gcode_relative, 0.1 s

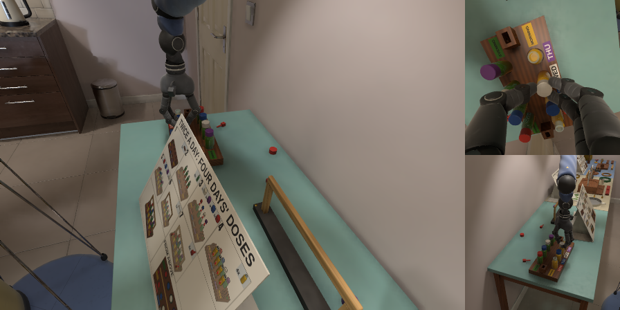R 655 -14 117, 1 -2 -100, -72 69 -2, 18, tips 0 -21 176, 15 20 177, -15 20 177. Camera 337 -680 543, 51 59 -62, 79 -62 6

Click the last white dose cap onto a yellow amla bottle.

G91 G1 X0.0 Y0.0 Z0.0 A0.0 B0.0 C0.0 S3.0
